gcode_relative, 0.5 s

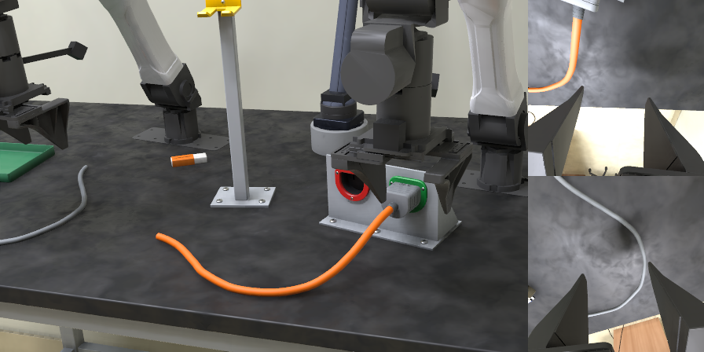R 399 -295 115, -4 2 -100, 1 100 2, 75. L 398 295 114, 6 -1 -100, -2 100 -1, 75. Camera 1215 615 503, -78 -50 -37, -51 86 -7

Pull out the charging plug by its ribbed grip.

T2 G91 G1 X-59.3 Y-50.8 Z-6.9 A-0.2 B0.2 C-4.7 S75.0
